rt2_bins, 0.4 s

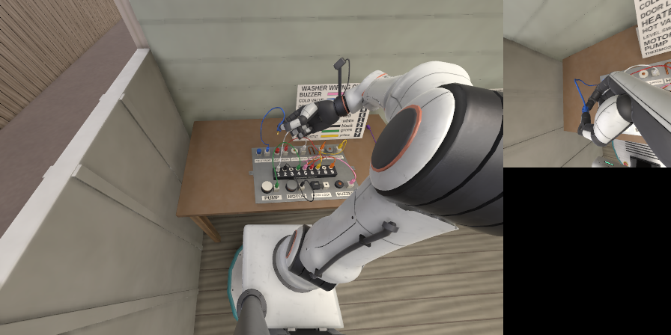R 457 58 324, -37 87 -33, 75 7 -66, 0, tips 26 51 154, 26 80 157, 9 64 89, -15 61 79, -31 59 72. Base. Head 0 56. Camera 12 156 751, 55 0 -83, 0 -100 0

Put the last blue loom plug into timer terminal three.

0 127 75 125 94 59 172 255 128 128 128 128 128 128 128 128 128 128 128 128 128 128 128 128 128 128 128 128
